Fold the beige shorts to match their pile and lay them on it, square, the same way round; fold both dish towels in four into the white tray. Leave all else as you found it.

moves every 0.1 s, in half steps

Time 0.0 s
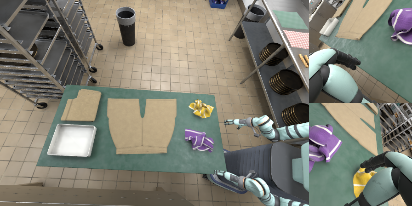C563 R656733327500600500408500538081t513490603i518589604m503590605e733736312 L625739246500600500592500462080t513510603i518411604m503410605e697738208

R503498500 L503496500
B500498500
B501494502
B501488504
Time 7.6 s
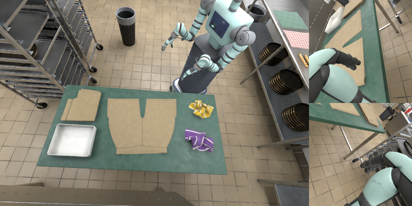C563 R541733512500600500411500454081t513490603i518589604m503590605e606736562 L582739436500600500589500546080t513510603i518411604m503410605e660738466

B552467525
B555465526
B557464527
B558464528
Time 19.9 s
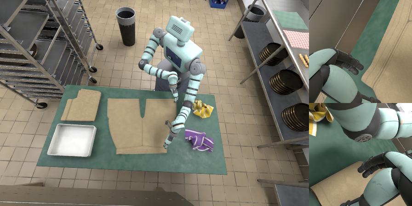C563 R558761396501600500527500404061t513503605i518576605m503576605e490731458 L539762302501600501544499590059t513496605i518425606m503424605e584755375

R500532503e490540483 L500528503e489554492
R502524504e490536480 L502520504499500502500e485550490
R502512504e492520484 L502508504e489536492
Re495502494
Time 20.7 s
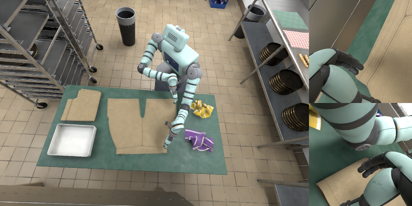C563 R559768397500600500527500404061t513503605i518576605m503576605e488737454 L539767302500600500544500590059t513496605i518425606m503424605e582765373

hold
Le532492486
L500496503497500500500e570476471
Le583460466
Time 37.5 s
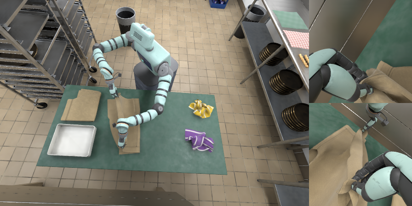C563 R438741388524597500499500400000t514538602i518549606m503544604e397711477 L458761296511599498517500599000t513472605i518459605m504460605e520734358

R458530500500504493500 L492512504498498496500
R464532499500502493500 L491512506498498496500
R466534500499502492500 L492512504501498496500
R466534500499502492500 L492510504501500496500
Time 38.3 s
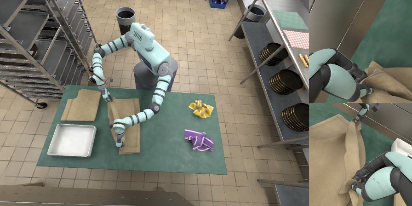C563 R424758386536593498495500400000t514538602i518549605m503544604e395725482 L454768297517599497515500599000t513472605i518459605m504460605e514736360

R477532501499502494500 L494508505500500497500
R480532500499502494500 L495508504501498496500
R482530502499502494500 L495508504
R483528503499502494500 L497506505500500497500
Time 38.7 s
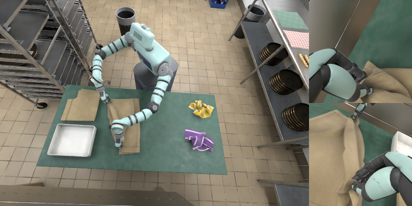C563 R419766385540592498494500400000t514538602i518549605m503544604e395731483 L452771297519598498514500599000t513472605i518459605m504460605e511736361

R484524501501502496500 L497504505
R489520502500502497500 L498502503498500499500
R496510502 L499500504498500499500
hold
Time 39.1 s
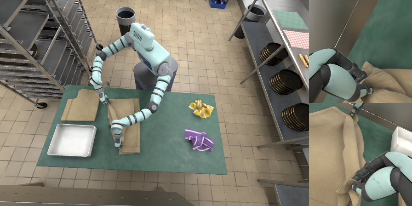C563 R417770385542591497493500400000t514538602i518548605m503544604e396735483 L452772297520598497514500599000t513472605i518459605m504460605e510736362

R500496503
hold
hold
L502496504
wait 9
R508488503 L507490505
R515478503 L511482505
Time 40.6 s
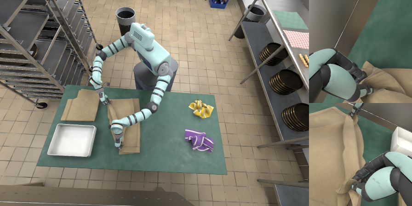C563 R418769385542591497493500400000t514538602i518548605m503544604e395734483 L452772297520598497514500599000t513472605i518459605m504460605e510736362

R519472504 L514478505
R521470505500498500500 L515476503
R524468505 L515476503
R525466506 L514476505
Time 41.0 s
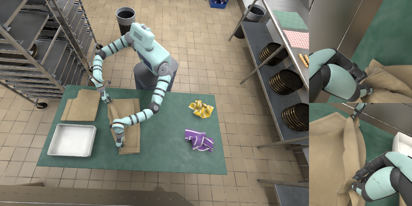C563 R422763385542591497494500400000t514538602i518548605m503544604e395731483 L455767297520598497514500599000t513472605i518459605m504460605e513736361

R528466505500500503500 L517474504
R529464504500498503500 L518472506
R531460505 L518472506
R533458506 L518470506
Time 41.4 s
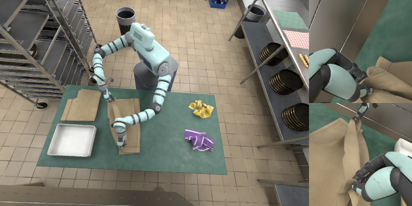C563 R428757385540591498495500400000t514538602i518548605m503544604e395726481 L458763297520598497514500599000t513472605i518459605m504460605e516735359

R533458506 L519468504
R534456504499498502500 L521468505501502498500
R537456504 L521468505
R540456506500498503500 L522468503500500500500
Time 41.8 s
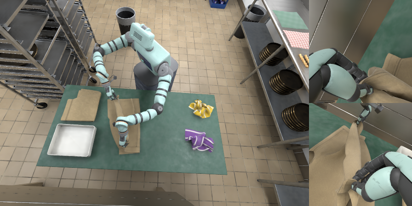C563 R436747386540592498496500400000t514538602i518548605m503544604e396720479 L463756297521598497515500599000t513472605i518459605m504460605e520733358

R541454505 L524468505
R541452505 L524468505e513486495
R541452505500498500500 L524468505
R543452506499498502500 L524468505
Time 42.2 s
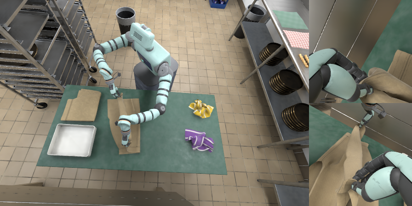C563 R445737386538592499497500400000t514538602i518548605m503544604e398713476 L468750298521598497515500599000t513472605i518459605m504460605e524731357

R545450505500498503500 L523468506500502500500
R544448504500498503500 L523466506
R544446504499498502500 L522464503
R545444505499498502500 L521462505
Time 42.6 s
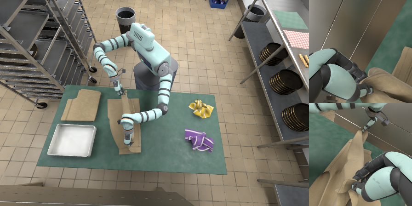C563 R455727387536593499498500400000t514538602i518548605m503544604e402704473 L472744298520598497516500599000t513472605i518459605m504460605e528729356

R545442505500498503500 L521464505500502500500
R544440504 L522464503
R544444504499498502500 L521466505
R544448504499498502500 L521466505
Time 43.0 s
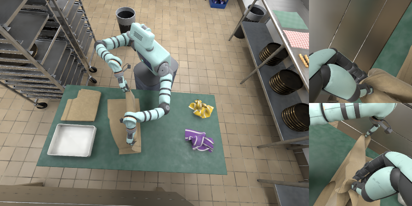C563 R464715387535594500499500400000t514538602i518548605m503544604e408694469 L477737298520598497517500599000t513472605i518459605m504460605e531726356

R544452504499498502500 L521468505
R544454504500498503500 L521472505501502498500
R543462506 L522476503
R541468505499498502500 L524480505
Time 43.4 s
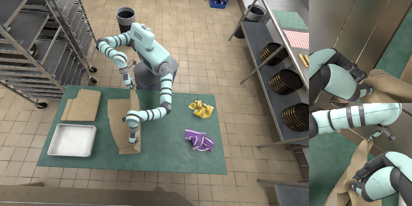C563 R474706387533594501501501400000t514538602i518548605m503544604e415687466 L482731298521598497518499598000t513472605i518459605m504460605e534723355

R541474505 L523484506
R538480505499500502500 L524486505500502500500
R538486505499500502500 L524490505
R538494505500498503500 L524494505
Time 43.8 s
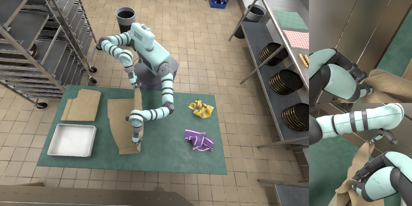C563 R483702388532595501502500400000t514538602i518548605m503544604e420682464 L487729298521598497519499598000t513472605i518459605m504460605e538723355

R534500504500498503500 L527502504
R534508504498498503500 L529508504499502502500
R531512505498498503500 L528514505
R530516506 L528516505
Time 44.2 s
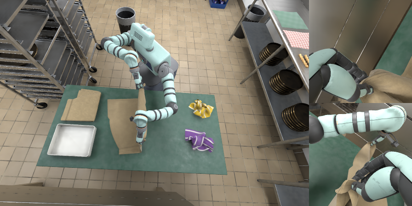C563 R490704388529596501503500400000t514538602i518548606m503544604e425681462 L493732298520598496520500598000t513472605i518459605m504460605e546724356

R528516505500500503500 L525518503
R524514505 L522514503501502498500
R515508503 L514506505
L505498503500500500500
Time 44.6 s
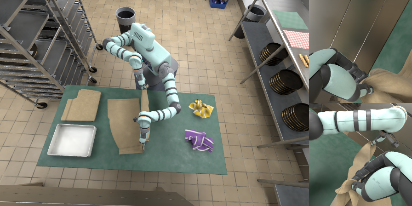C563 R495708388528596501503500400000t514538602i518549606m503544604e427682460 L497736299521598496521499598000t513472605i518459605m504460605e551725357

hold
L499496504
R499496504500498500500
hold
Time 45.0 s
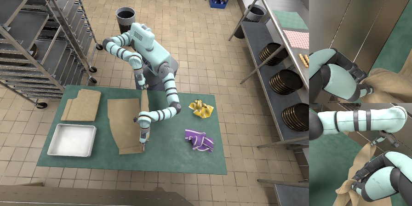C563 R495708388528596501503500400000t514538602i518549606m503544604e427682460 L497736299521598496520499598000t513472605i518459605m504460605e551725357

hold
hold
hold
hold
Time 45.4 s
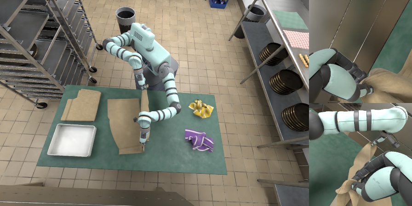C563 R495708388528596502504500400000t514538602i518549606m503544604e427682460 L497736299521598496520499598000t513472605i518459605m504460605e551725357

hold
hold
hold
hold
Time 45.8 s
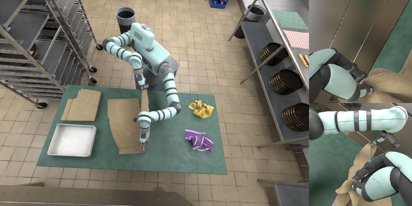C563 R495708388528596502504500400000t514538602i518549606m503544604e427682460 L497736299521598496520499598000t513472605i518459605m504460605e551725357

hold
hold
hold
hold
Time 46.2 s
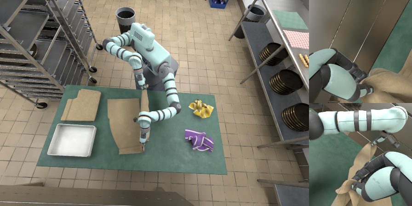C563 R495708388528596502504500400000t514538602i518549606m503544604e427682460 L497736299521598496520499598000t513472605i518459605m504460605e551725357

hold
hold
R492504504 L495500504
R482512504500502497500 L490506503498500499500
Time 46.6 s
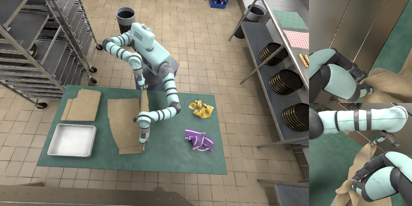C563 R494709388528596501504500400000t514538602i518548606m503544604e427682460 L497737299521598496520500598000t513472605i518459605m504460605e551725357

R476518503 L488510504
R473520503500502497500 L485512504
R472522502499502494500 L485512504500498497500
R470522504 L486512502
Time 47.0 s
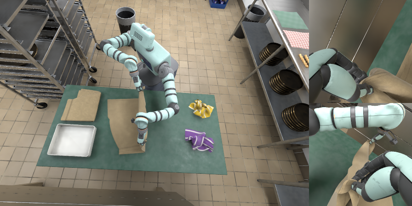C563 R488714388532595501502500400000t514538602i518548605m503544604e421687461 L494740298523597496519500598000t513472605i518459605m504460605e548727357

R468526504501500496500 L483512503
R466528503501502496500 L482514504498500499500
R464530502499502494500 L482516504498498496500
R462532502500502493500 L480518503
